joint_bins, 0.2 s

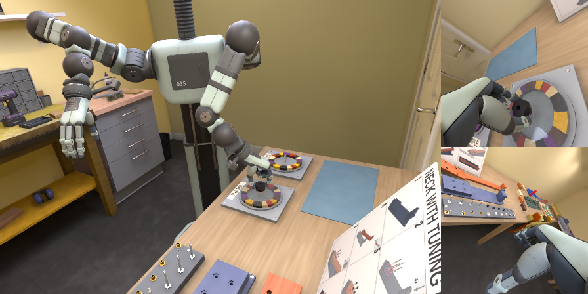R joints 140 46 48 115 57 5 -25, 519 -234 272, 0 0 -100, 100 0 0, 81, tips 13 -10 103, 18 89 104, 3 90 105, -11 90 102. L joints 110 -4 30 98 65 -19 95, 433 203 52, 0 -1 -100, 13 -99 1, 16, tips 13 -19 104, 12 -58 105, 5 -37 61, -8 -34 55. Torso joints 825. Base. Camera 1124 117 526, -90 -3 -43, 1 100 -9

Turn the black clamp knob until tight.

128 128 128 128 128 128 128 255 128 128 128 128 128 128 128 128 128 128 128 128 136 125 122 154 117 165 106 3 128 128 128 128 128 128 128 128 127 128 128 128 128 128 128 128
